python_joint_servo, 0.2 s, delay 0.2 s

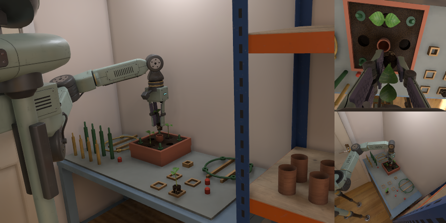R joints -41 103 81 88 76 99 138, 768 -44 166, -1 -1 -100, -13 -99 1, 23. Torso joints 619. Base. Camera -314 -734 543, 83 50 -25, 50 -87 -7
arm.servo_j([-0.716, 1.804, 1.413, 1.535, 1.329, 1.731, 2.416])
arm.gripper.move(0.023)
torso.move(0.619)
base.move(0.000, 0.000, 0.000)

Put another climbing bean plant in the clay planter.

arm.servo_j([-0.783, 1.748, 1.461, 1.474, 1.401, 1.694, 2.646])
arm.gripper.move(0.022)
